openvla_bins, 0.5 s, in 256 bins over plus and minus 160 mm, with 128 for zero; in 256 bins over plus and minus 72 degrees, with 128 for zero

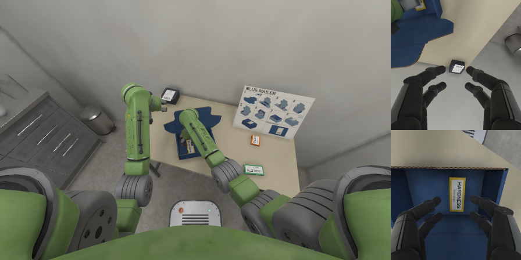R -30 71 853, 0 52 85, -97 19 -12, 55, tips 18 -36 147, 18 36 147, -18 35 147, -18 -35 147. L -197 -120 702, 0 -4 100, -100 0 0, 38, tips 18 27 147, 18 -28 147, -18 -27 147, -18 27 147. Base. Head 0 57. Camera 1650, 0 -54 -84

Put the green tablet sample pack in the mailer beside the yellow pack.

220 143 87 131 104 90 112 128 128 128 128 128 128 128 128 128 128 128 128 128 128 128 128 128 128 78 128 128 128 128 128 128 128 128 128 128 128 128 128 128 128 128 128
